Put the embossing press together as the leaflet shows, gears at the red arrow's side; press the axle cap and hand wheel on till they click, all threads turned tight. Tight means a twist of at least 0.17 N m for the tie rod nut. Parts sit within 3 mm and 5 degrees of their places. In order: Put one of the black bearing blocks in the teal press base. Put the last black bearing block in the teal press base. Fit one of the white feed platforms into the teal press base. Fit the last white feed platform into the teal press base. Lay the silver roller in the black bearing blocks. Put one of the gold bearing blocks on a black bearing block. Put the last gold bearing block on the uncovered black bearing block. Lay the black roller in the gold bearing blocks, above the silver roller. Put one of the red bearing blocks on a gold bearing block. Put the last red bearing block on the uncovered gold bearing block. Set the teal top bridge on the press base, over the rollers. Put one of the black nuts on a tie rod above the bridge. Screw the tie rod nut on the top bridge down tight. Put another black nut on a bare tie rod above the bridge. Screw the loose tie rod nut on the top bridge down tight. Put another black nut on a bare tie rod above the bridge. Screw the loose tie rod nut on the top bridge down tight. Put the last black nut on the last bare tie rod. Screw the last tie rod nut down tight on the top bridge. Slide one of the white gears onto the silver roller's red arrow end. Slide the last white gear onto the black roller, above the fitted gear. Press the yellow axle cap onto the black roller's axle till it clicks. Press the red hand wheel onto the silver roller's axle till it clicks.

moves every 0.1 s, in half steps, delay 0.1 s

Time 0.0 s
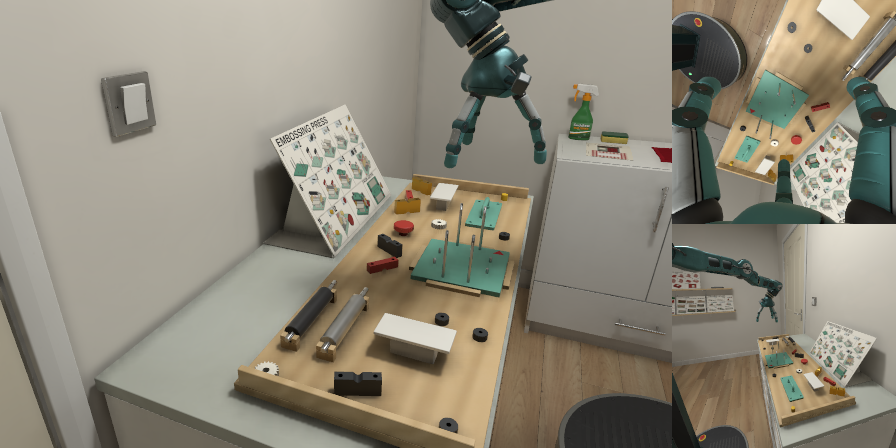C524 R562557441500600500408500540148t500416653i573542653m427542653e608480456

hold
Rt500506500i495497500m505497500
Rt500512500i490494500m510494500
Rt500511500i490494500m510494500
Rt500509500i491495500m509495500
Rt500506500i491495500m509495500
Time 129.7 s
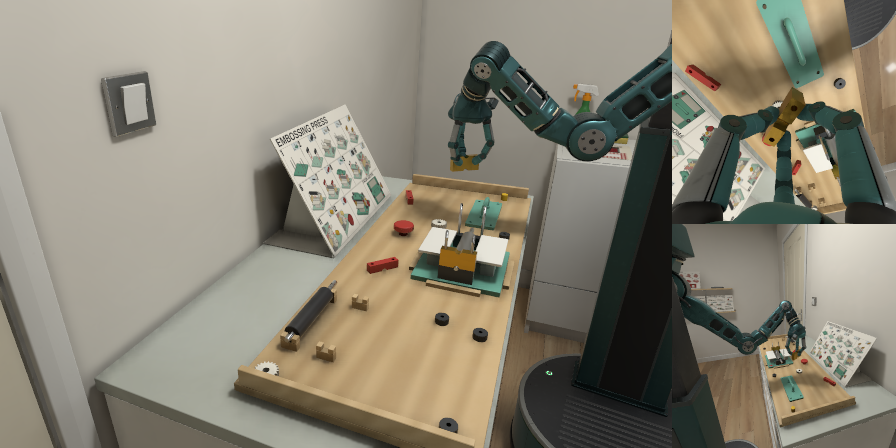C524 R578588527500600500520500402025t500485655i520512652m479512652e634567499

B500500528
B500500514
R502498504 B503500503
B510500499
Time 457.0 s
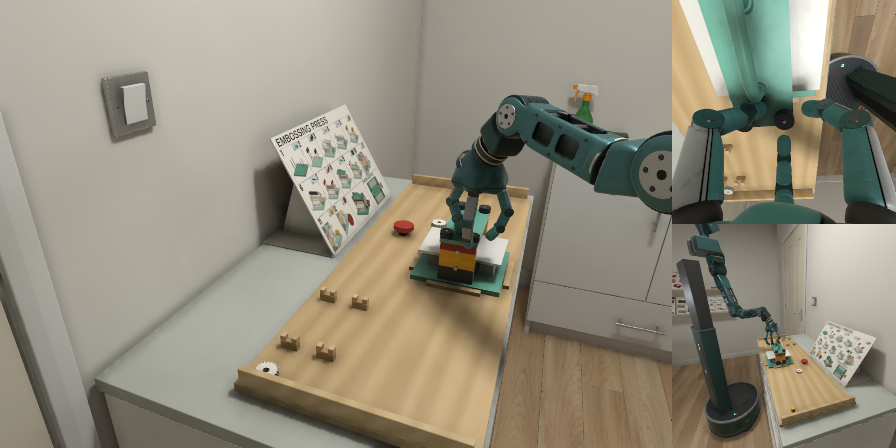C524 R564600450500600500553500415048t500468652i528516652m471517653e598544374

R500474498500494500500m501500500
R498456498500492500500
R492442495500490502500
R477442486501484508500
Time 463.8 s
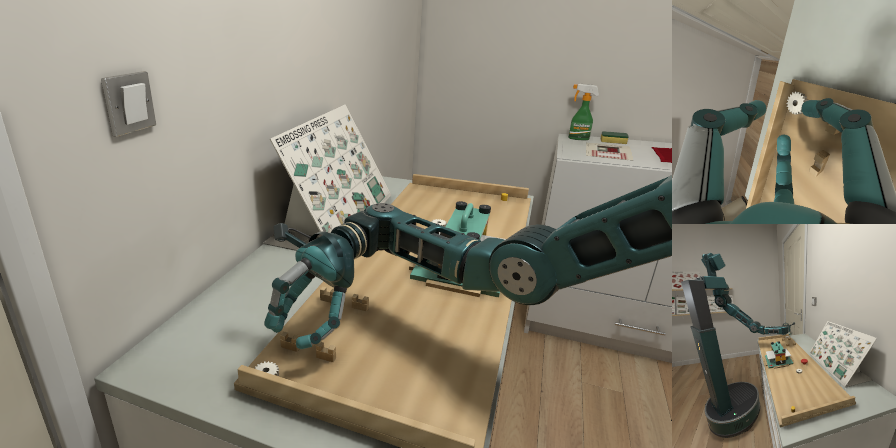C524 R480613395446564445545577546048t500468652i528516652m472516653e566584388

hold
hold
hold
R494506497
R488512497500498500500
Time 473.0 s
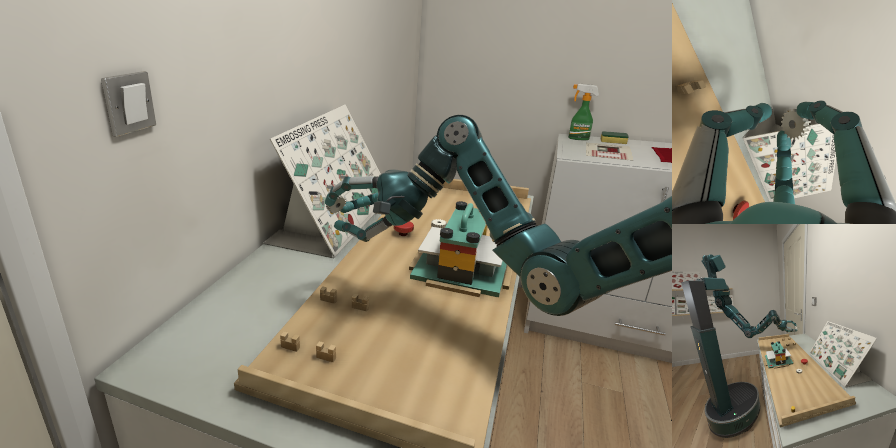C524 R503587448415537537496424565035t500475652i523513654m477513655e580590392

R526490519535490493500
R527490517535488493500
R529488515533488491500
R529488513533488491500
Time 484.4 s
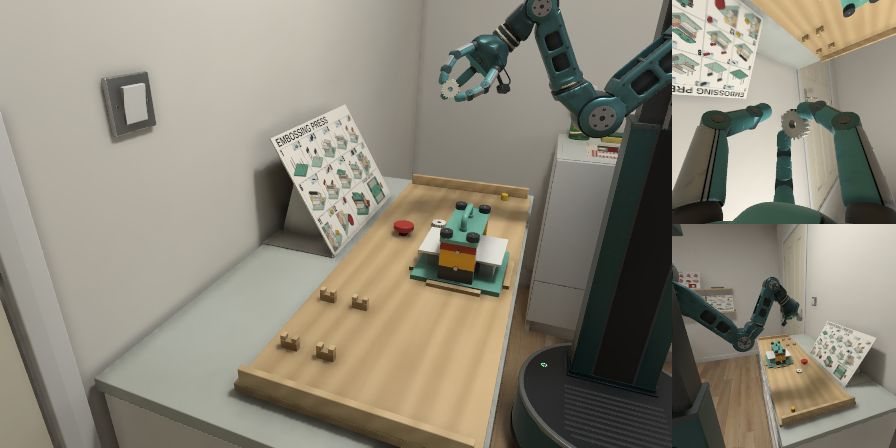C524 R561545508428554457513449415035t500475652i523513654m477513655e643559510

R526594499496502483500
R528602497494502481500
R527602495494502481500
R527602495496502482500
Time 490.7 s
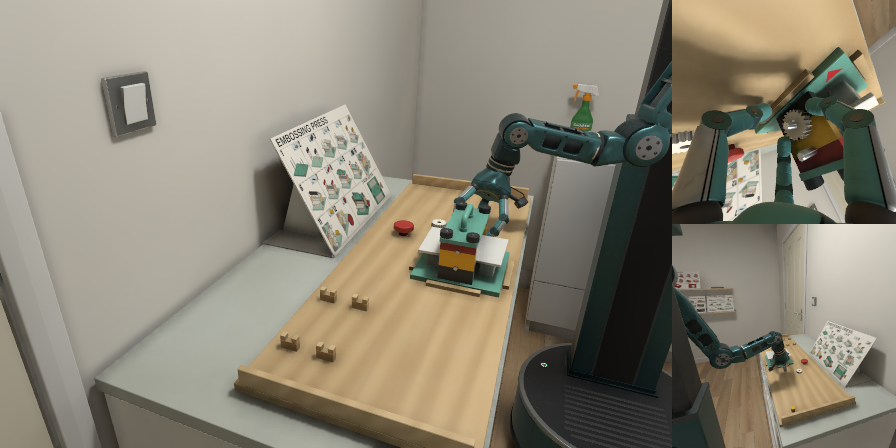C524 R577621495457575450483439423050t500474652i532519654m468518654e665572503

R497500492
Ri494496500m506497501
R498500496m502499500
R503498508i501501499m498501500
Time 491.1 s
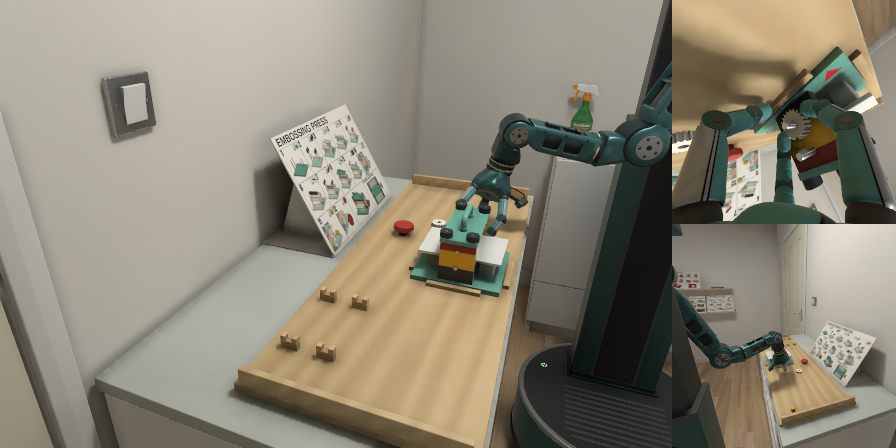C524 R577620495456575450484439423039t500474652i525515655m475514655e665572503

R510496521i506503498m494504499
R508496517i506503499m494504499
R503498506i504502499m496502498
hold
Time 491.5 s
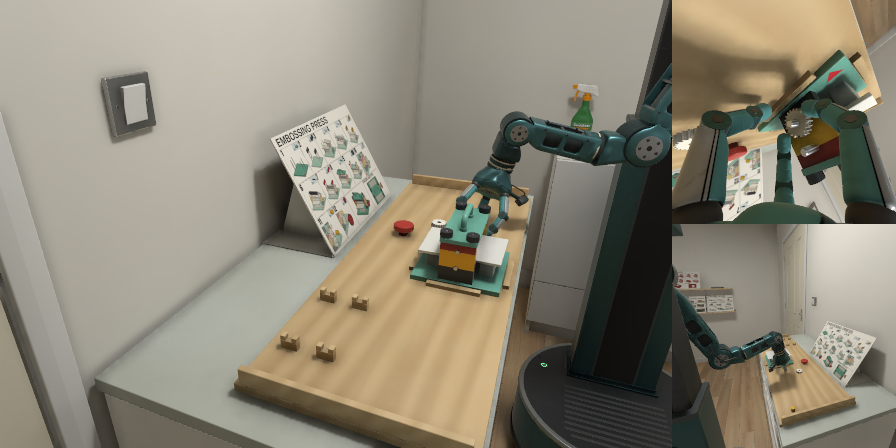C524 R578620497457575450484439423044t500475652i528516654m471517655e666572504

Ri500500499
Rm500500499
hold
R500498502i501500499
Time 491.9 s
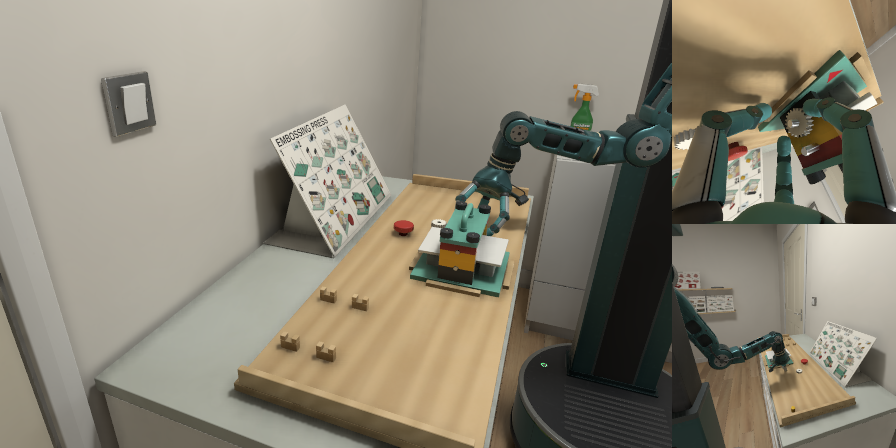C524 R578620498457575450484439423046t500474652i530517653m470517653e666572504

hold
hold
hold
R505474511t500493500i498499500m502499500
R508446519
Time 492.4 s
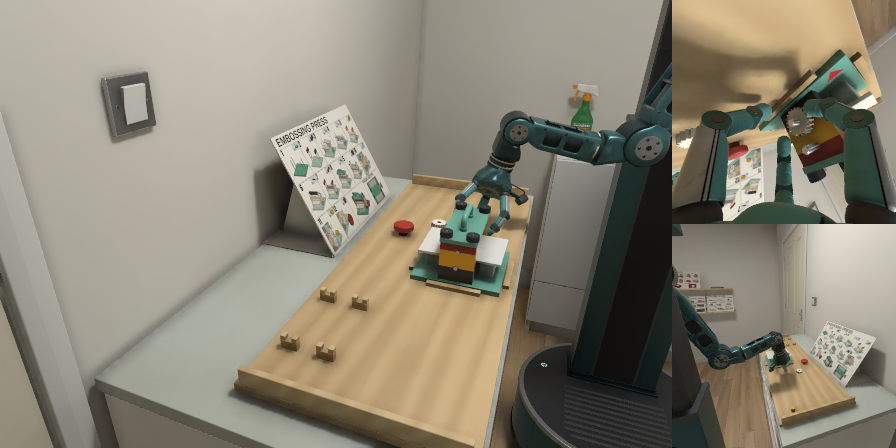C524 R578619498457575450484439423047t500474652i530517652m470517653e666572504

R505426515502500500500
R499420506506498501500
R496438504514492499500
R493464505522486500500
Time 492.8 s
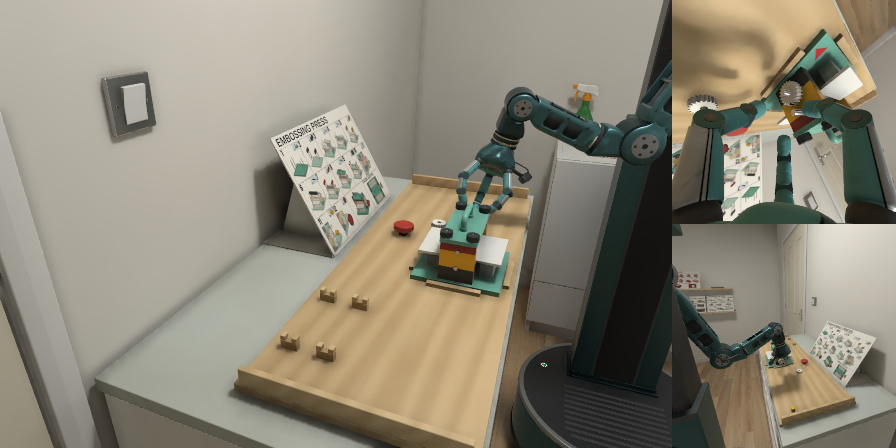C524 R579603501457576452485442420049t500468653i528516652m472516653e662571505

R491480507526484501500
R491488509530482501500
R491492511532482501500
R491496511532482501500
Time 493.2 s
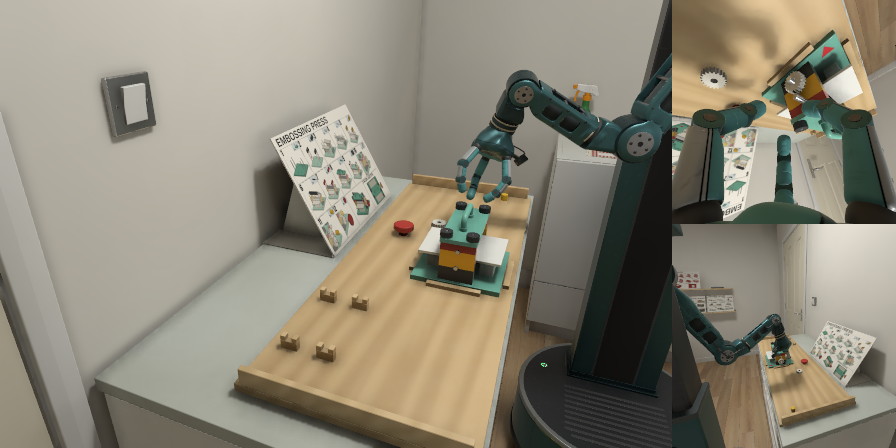C524 R577599503462585464496460408048t500468653i528516652m472516653e659569502

R491498509532482501500
R491498509532482503500
R491498509532484503500
R493500509532484501500
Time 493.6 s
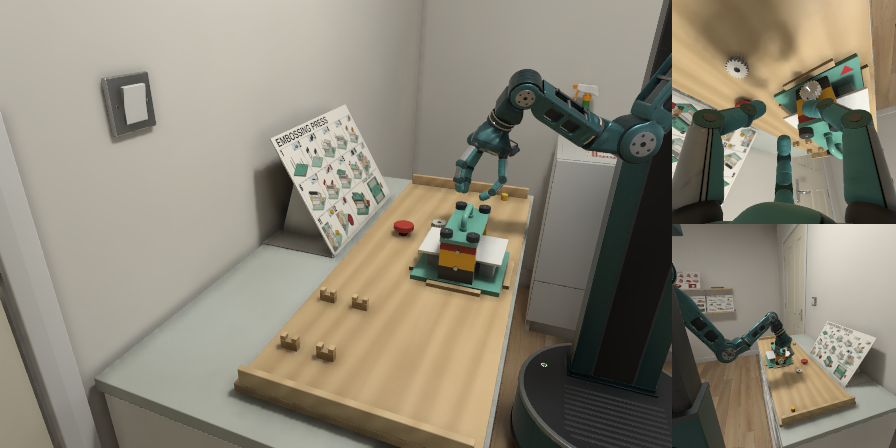C524 R576599506464591481510483402048t500468653i528516652m472516653e659569499

R493500509532482501500
R493500509532482501500
R493500509530482501500
R491500509530482503500
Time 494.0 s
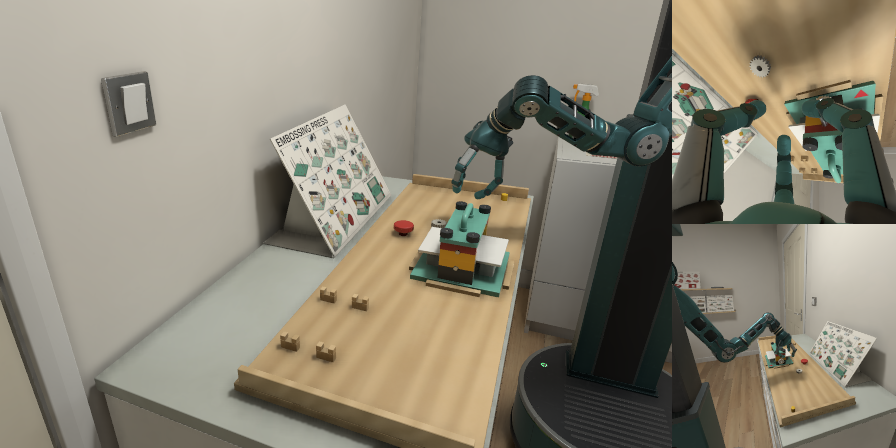C524 R574599509465594497521505402048t500467653i528516652m472516653e659570497

R491500509532484503500
R493500509532484501500
R493500509532482501500
R493500509532482503500
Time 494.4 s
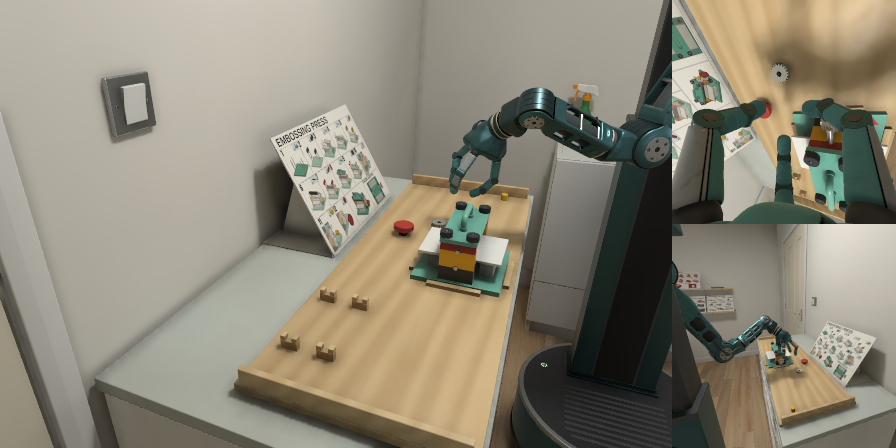C524 R572599512463591516535530411048t500467653i528516652m472516653e662571495

R493500509532482503500
R493500511532482503500
R493500509532482501500
R493502509530484501500
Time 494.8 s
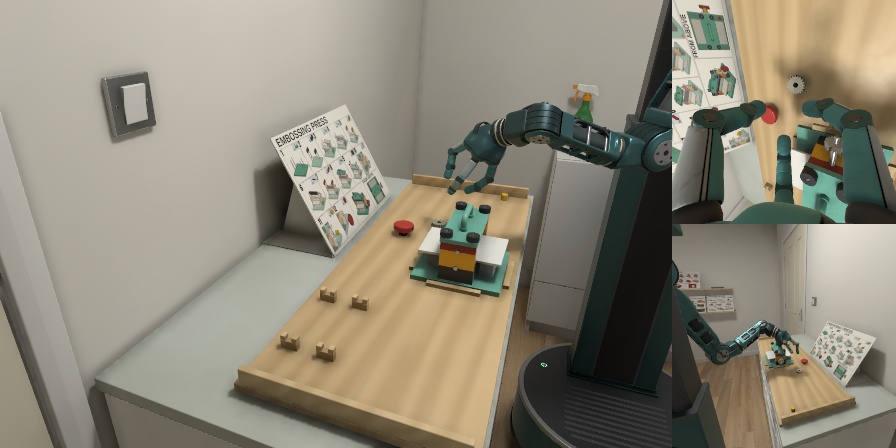C524 R570599514458585533546551427048t500467653i528516652m472516653e666572494

R493506511530484503500
R493518509528484503500
R495542506518490502500
R498566504510494501500
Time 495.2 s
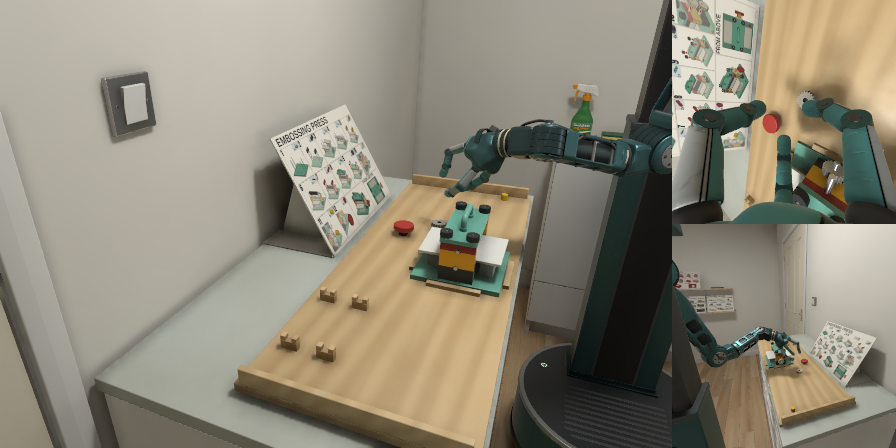C524 R568601517453576545553565445048t500467653i528516652m472516653e670574494

R500574502
R500564500
R500536500
hold
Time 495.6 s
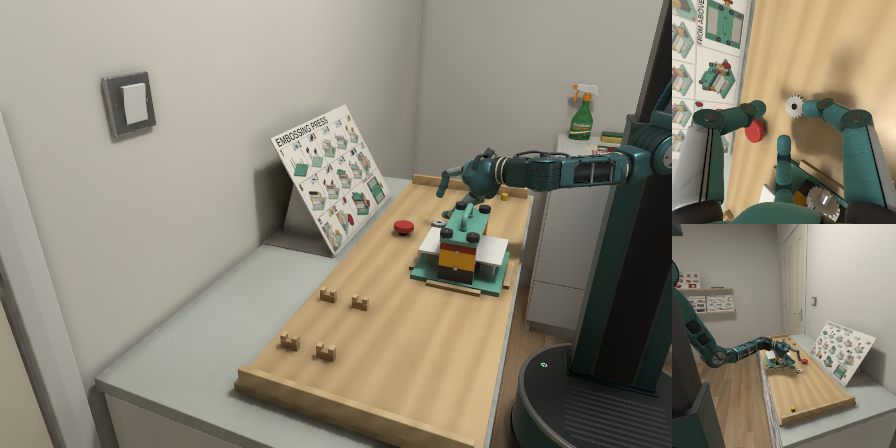C524 R568616517452574546554567448048t500467653i528516652m472516653e669573494

R502500500
hold
R500502502
R493510507
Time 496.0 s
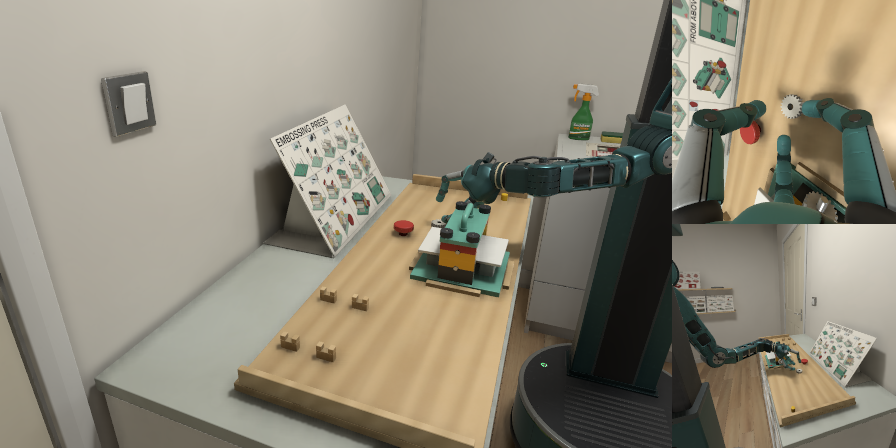C524 R568616517452574546554567448048t500467653i528516652m472516653e669574494

R487520515
R480528520
R478532524
R482526518
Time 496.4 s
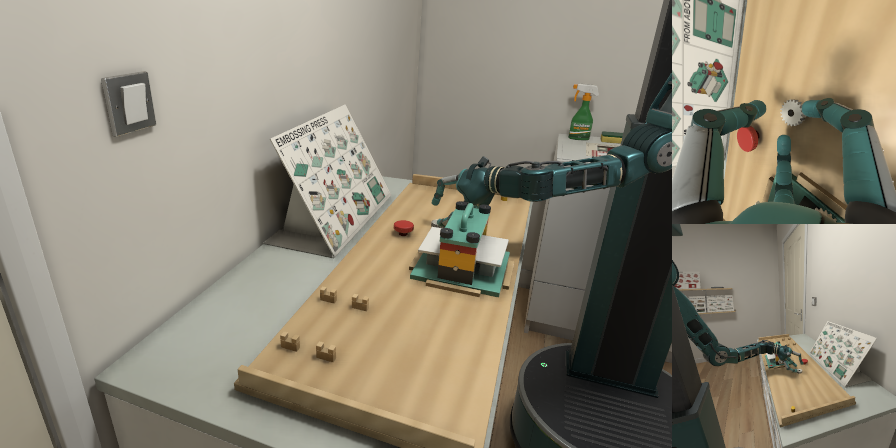C524 R565621521452575546554567448048t500467653i528516652m472516653e664572495

R491518511
R496508504
hold
hold
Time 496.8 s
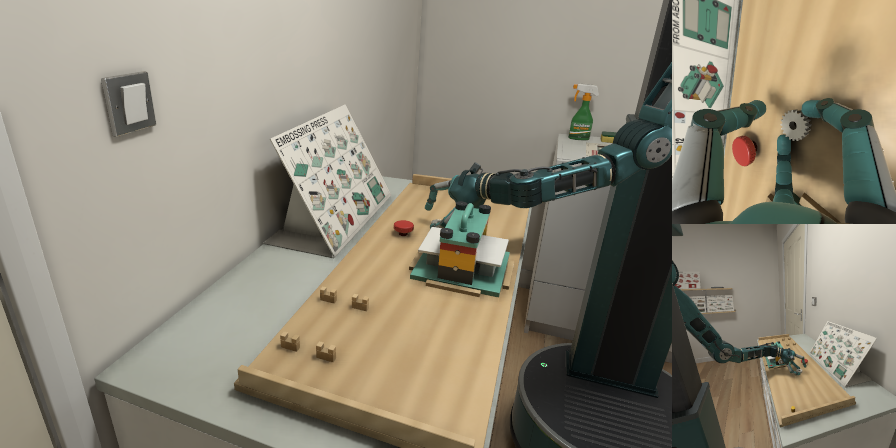C524 R563624523452574546553567448048t500467653i528516652m472516652e662571495

R500500500
hold
hold
Rt500507500i494497502m507496501
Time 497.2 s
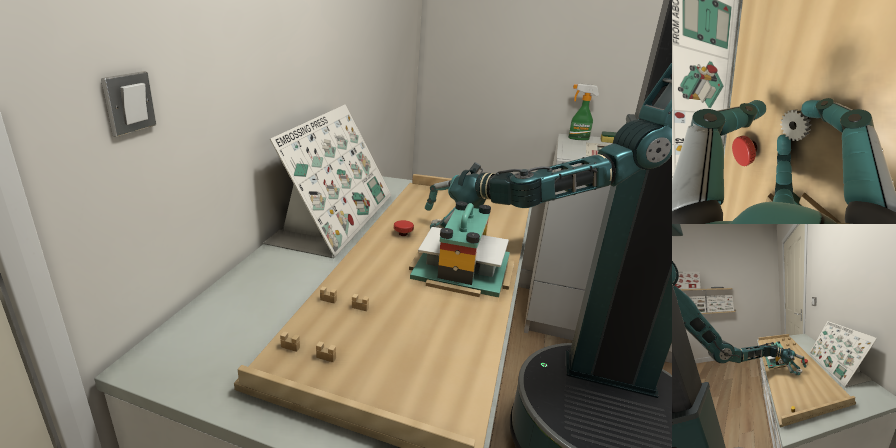C524 R563624523452575546554567448048t500467653i528516652m472516652e662571495

Ri494497501m506497501
Ri494497501m505497501
Ri493496500
Ri492496499
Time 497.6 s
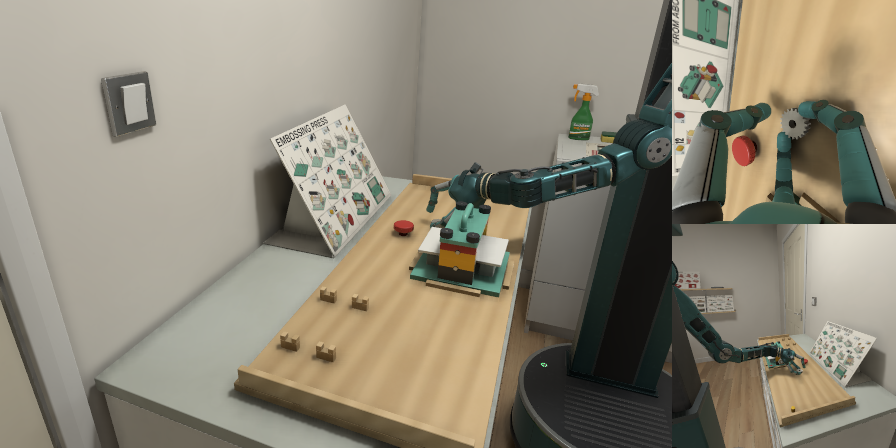C524 R563624523452575546554567448038t500474652i524514654m476514654e662571495

Ri493496499
Ri494497499m503498500
R500500500m504498499
Ri495498499
Ri495498498
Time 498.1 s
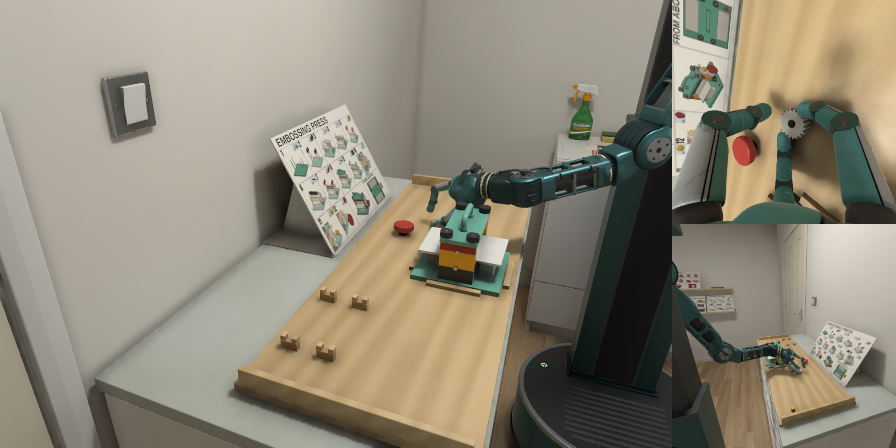C524 R563624523452575546554567448037t500474653i523513655m475514655e662571495

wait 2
R500498500
R500496500
R500488500
R500480500
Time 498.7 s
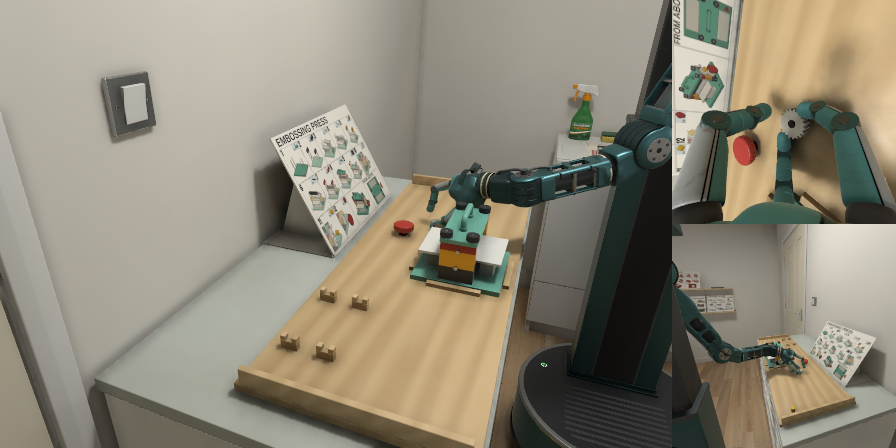C524 R563623523452575546554567448037t500474653i523513655m475514655e662571495

R500474500
R500470500502500500500
R500480500
hold
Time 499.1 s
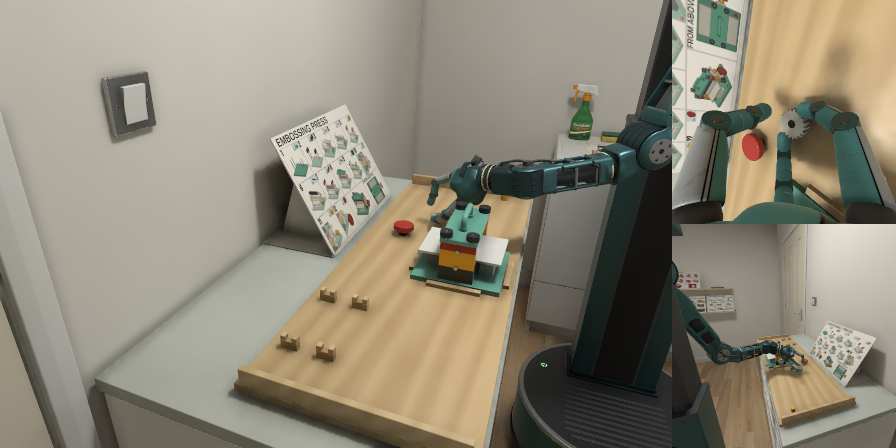C524 R563618523452574547554567449037t500474653i523513655m475514655e664572495

R500500500
hold
R500496500
R502486498494502499500
R504476496488506499500
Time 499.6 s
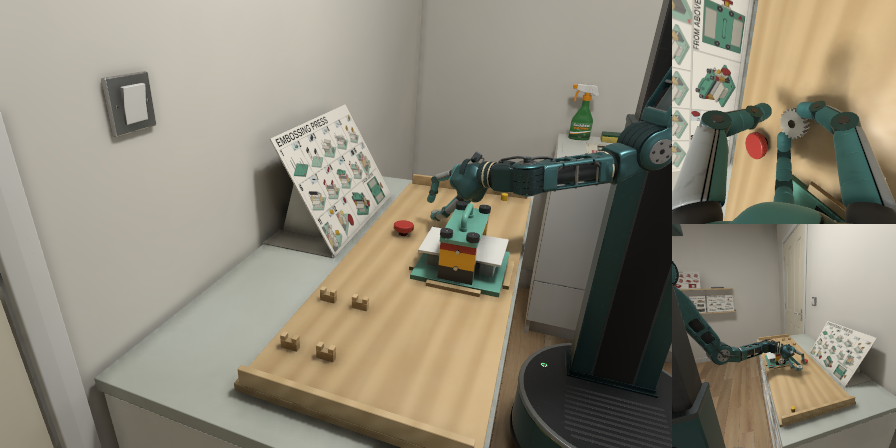C524 R563616523452575546553566447037t500474653i523513655m475514655e664572495

R507476495482512496500
R509484493475516494500
R511490491469518493500
R511494489468518495500
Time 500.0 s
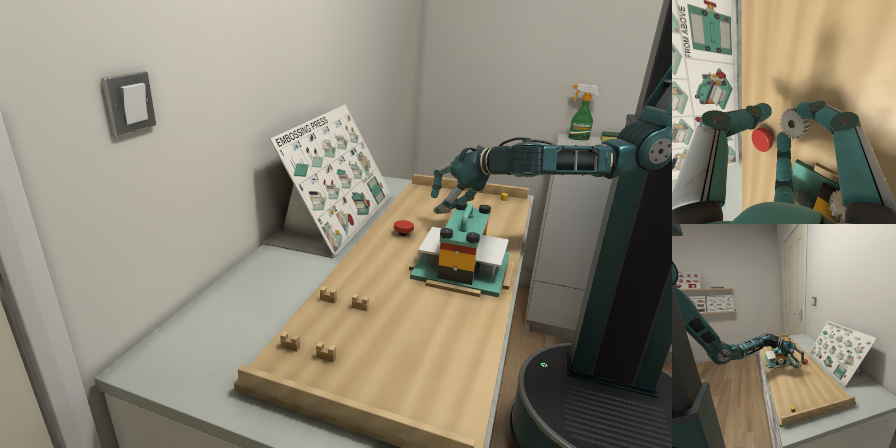C524 R565613521459583538550555433037t500474653i523513655m475514655e663571495

R511494489468520495500
R513496491469520493500
R511496491469518493500
R511494491469518493500
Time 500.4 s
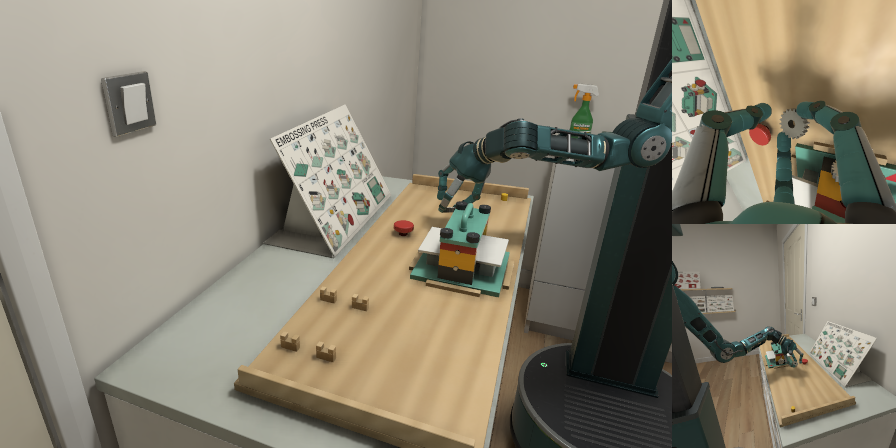C524 R568612518467593520539532414037t500474653i523513655m475514655e659570497

R513494491469520493500
R513494491467520493500
R511496491467520493500
R513496491468518495500
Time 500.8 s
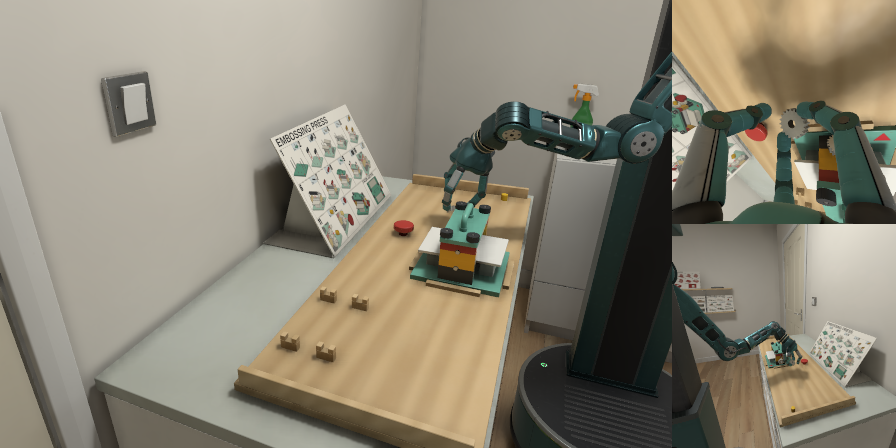C524 R571611516473596502528510405037t500474653i523513655m475514655e657568498

R513496491468518495500
R513496491469520493500
R513496491469520493500
R513498491469518493500
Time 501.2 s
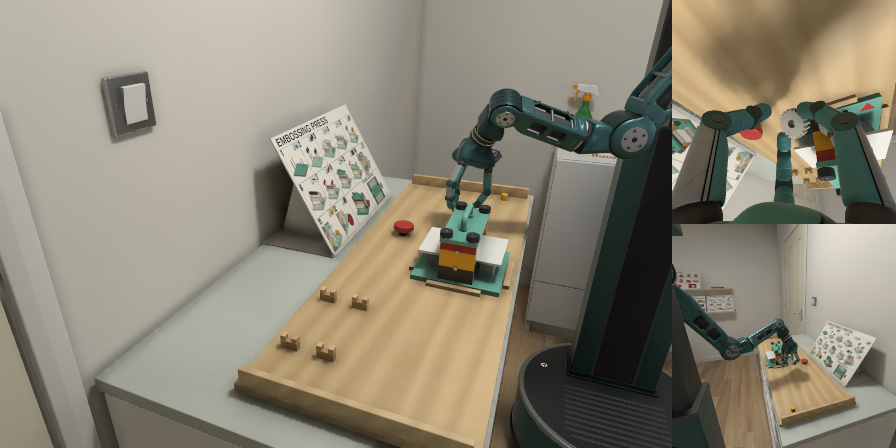C524 R573610513476596483514486402037t500474653i523513655m475514655e654567501

R513496491469518493500
R513496491469518493500
R513496491468520495500
R513498491468520495500
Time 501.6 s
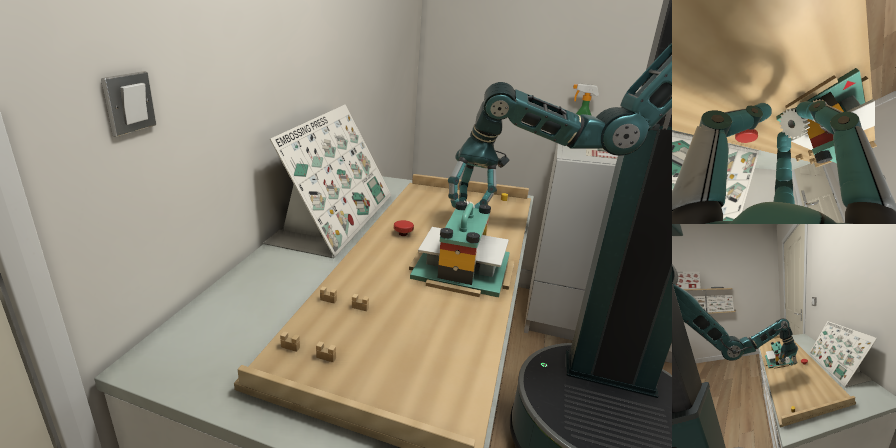C524 R576610511477590464499462407037t500474653i523513655m475514655e653566505

R513498489467518493500
R513498491467518493500
R515498491468518495500
R515500489468518495500
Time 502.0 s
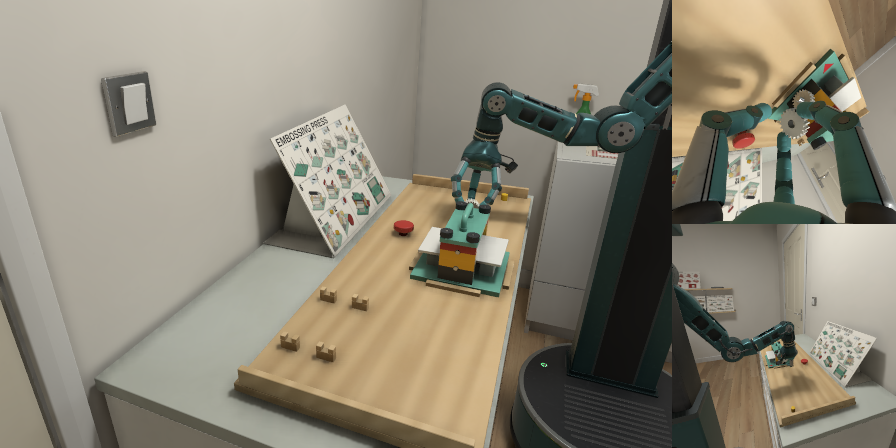C524 R580609508474578444482439423037t500474653i523513655m475514655e654566510

R513502491471516493500
R511506493476514496500
R507514495484510496500
R504518496492504497500
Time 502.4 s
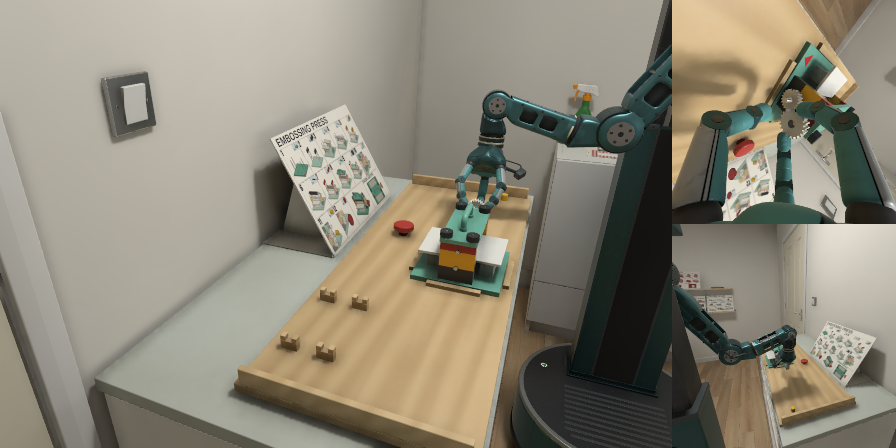C524 R582610506470568434472427437037t500474653i523513655m475514655e656567512

R502512500
hold
R500500500
hold
R498500498
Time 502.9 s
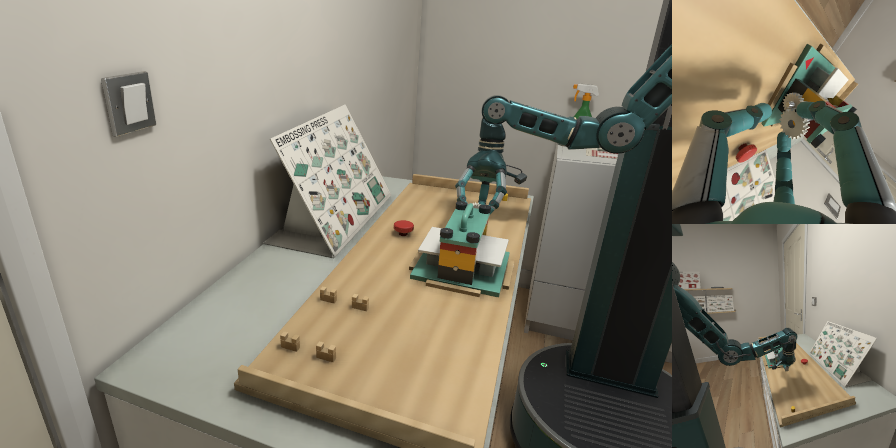C524 R582612506470568433472427438037t500474653i523513655m475514655e657567513

R495500489498502502500
R492500481
R492500479
R493500485
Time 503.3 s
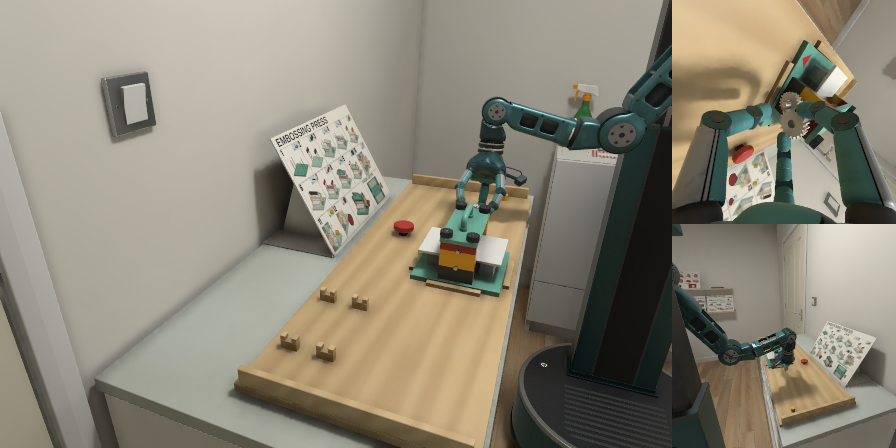C524 R580612502469567433472426439037t500474653i523513655m475514655e656567511

R495500489
R495500491
R497500492
R497498492
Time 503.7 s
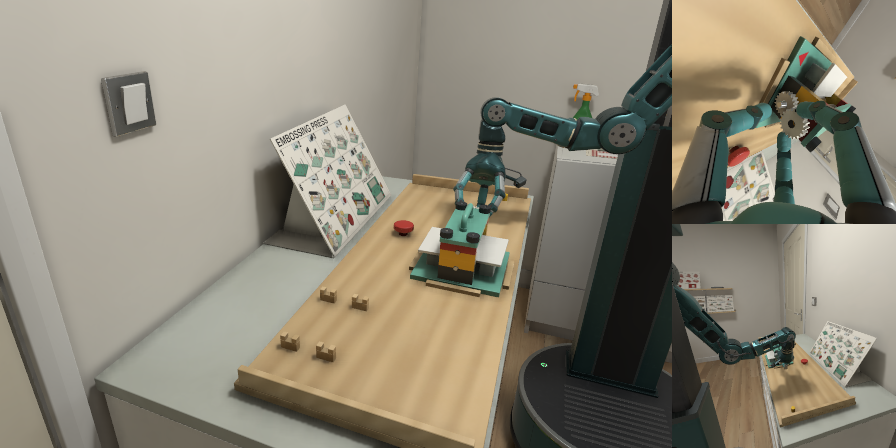C524 R579612500469567433472426439037t500474653i523513655m475514655e656567511

hold
hold
hold
R497500492
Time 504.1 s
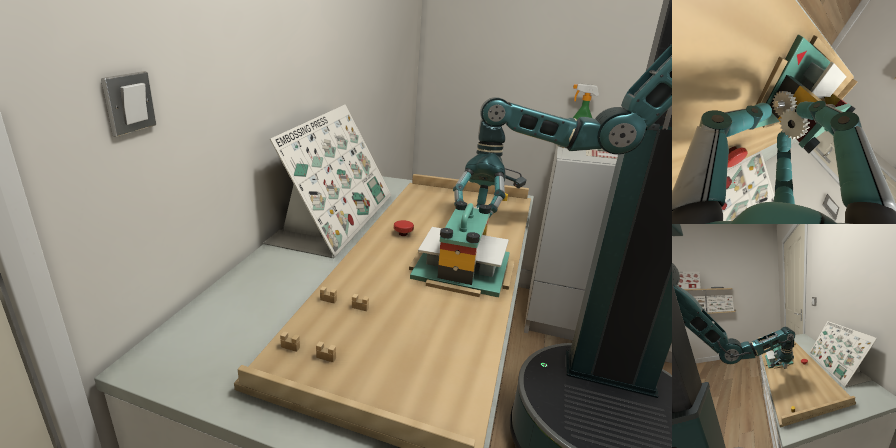C524 R579611499469567433472426439037t500474653i523513655m475514655e656567510

R494500483
R492500481
R492500483
R493500487
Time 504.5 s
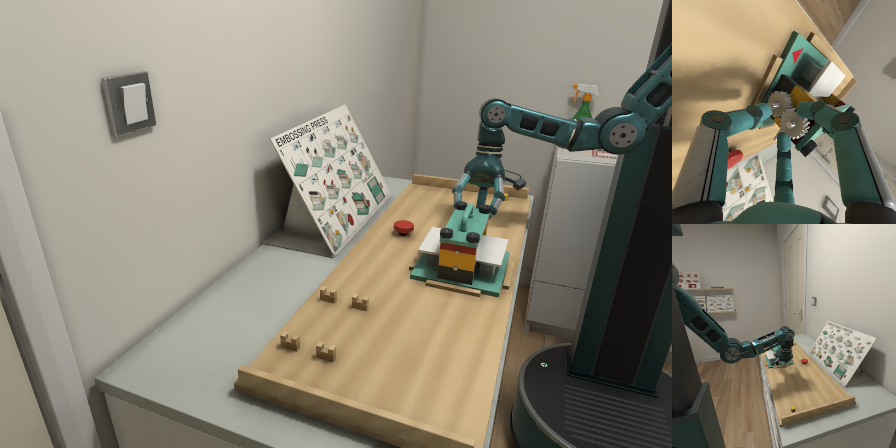C524 R578612496469567433472426439037t500474653i523513655m475514655e655567509

R497500492
hold
hold
hold
Ri508505500m494503500
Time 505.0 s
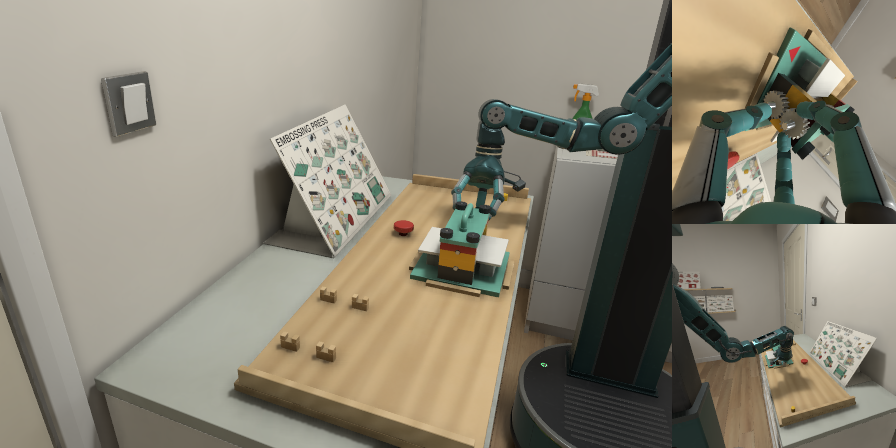C524 R577612495469567433472426439037t500474653i523513655m475514655e654566509

Rm492505500
Rm492505500
Ri509505500m492504500
Ri508505501m496502501
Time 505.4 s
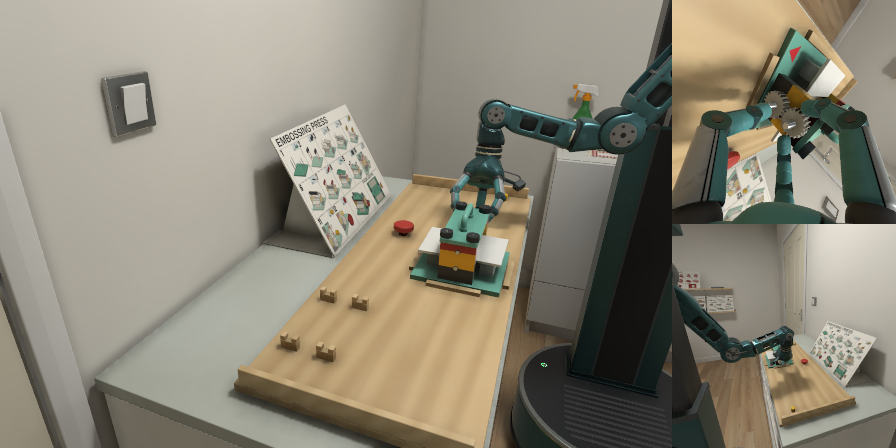C524 R577612495469567433472426439047t500474653i529516654m469518654e654566509

Ri507504502m500500501
Ri502501502m504497502
Ri498499502m506497502
Ri495497502m507496500
R497500494i494497501m503498499
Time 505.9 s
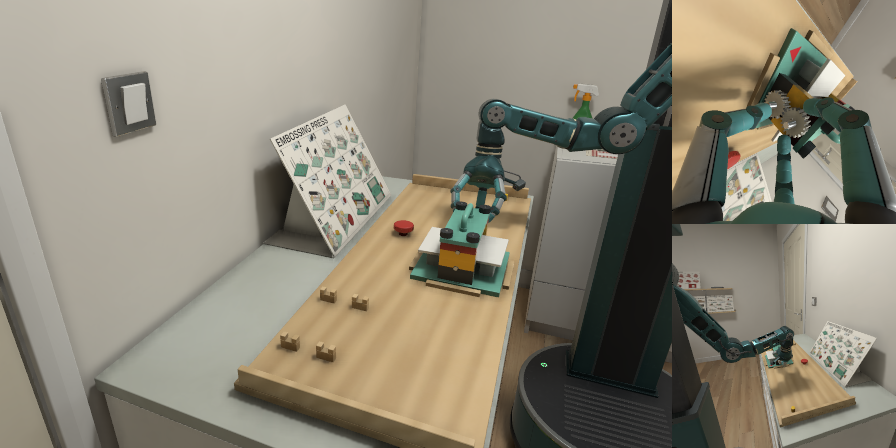C524 R577611495469567433472426439045t500474653i529517655m471517656e654566509

R496500496i494497500m500500498
Ri498499500
Ri502501499
Ri506503499m498501500
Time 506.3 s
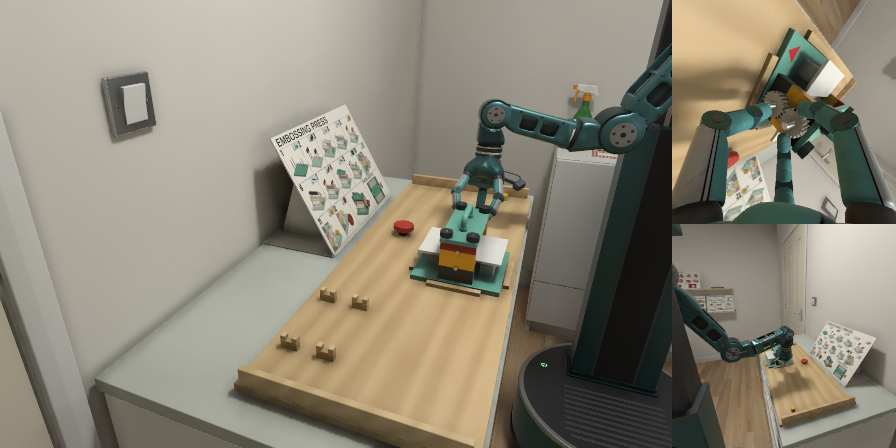C524 R577611495469567433472426439039t500474653i523513656m473515654e654566509

R500500500
R507498513i506503499
R512494523i508505500m499501501
R508496519i504502499m499501500
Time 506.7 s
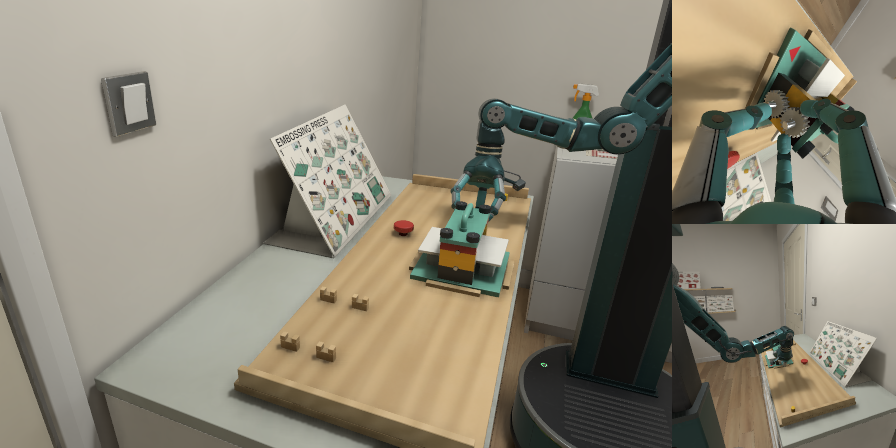C524 R577611496469567433472426439043t500474652i528516654m472516654e655567509

Ri501500499m499501499
Rm499501498
hold
R500496500t500501500i496498499m506497499
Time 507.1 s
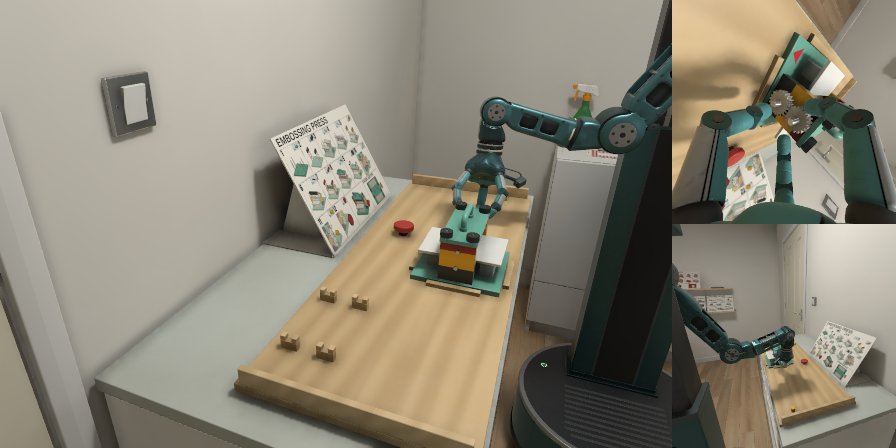C524 R578611498469567433472426439047t500474653i531518653m471517653e655567510

R505476511502500500500i494497499
R510458525506500501500t500501500
R513460531516500502500i495497500m505497500
R513472535524500502500i496498500
